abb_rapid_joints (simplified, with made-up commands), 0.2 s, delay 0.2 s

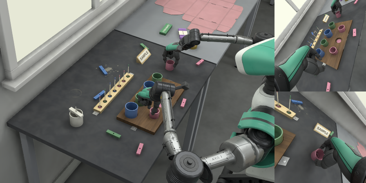R joints 82 68 -69 100 57 -65 46, 610 -347 37, 0 0 -100, 98 -19 0, 25, tips 15 19 125, 15 73 126, 6 43 74, -10 40 66, -21 39 59. L joints 112 62 -86 121 86 -62 22, 501 122 137, 0 0 -100, -76 65 0, 11, tips 15 -29 124, 15 -65 126, 6 -44 74, -10 -40 66, -22 -39 60. Torso joints 156. Base. Camera 88 1191 1191, 31 -70 -65, -89 -46 7
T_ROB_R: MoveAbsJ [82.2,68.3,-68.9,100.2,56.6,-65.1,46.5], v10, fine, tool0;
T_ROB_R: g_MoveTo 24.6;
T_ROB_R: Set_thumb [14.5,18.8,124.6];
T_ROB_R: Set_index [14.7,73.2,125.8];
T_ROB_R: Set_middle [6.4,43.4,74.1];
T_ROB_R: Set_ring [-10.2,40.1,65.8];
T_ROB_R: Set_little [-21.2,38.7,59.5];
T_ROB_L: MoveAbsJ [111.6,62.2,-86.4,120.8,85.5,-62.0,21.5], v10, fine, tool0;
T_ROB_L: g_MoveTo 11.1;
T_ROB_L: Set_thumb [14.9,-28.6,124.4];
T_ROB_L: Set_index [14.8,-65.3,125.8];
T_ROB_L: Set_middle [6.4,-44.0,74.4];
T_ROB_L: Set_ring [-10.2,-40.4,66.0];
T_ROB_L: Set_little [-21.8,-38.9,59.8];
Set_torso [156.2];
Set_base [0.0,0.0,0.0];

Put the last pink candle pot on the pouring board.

T_ROB_R: MoveAbsJ [85.3,67.1,-66.7,104.3,57.4,-72.2,48.7], v200, fine, tool0;
T_ROB_R: g_MoveTo 8.8;
T_ROB_R: Set_thumb [15.9,31.6,122.4];
T_ROB_R: Set_index [16.8,60.3,123.1];
T_ROB_R: Set_middle [6.4,43.5,69.3];
T_ROB_R: Set_ring [-10.2,40.2,61.0];
T_ROB_R: Set_little [-20.3,40.2,54.7];
T_ROB_L: MoveAbsJ [111.6,62.3,-86.4,120.8,85.6,-62.0,21.5], v10, fine, tool0;
T_ROB_L: g_MoveTo 3.6;
T_ROB_L: Set_thumb [15.1,-32.6,124.0];
T_ROB_L: Set_index [15.9,-57.5,124.6];
T_ROB_L: Set_middle [6.4,-43.0,74.2];
T_ROB_L: Set_ring [-9.2,-40.4,65.9];
T_ROB_L: Set_little [-20.8,-38.9,59.8];
Set_base [0.1,-0.1,0.0];
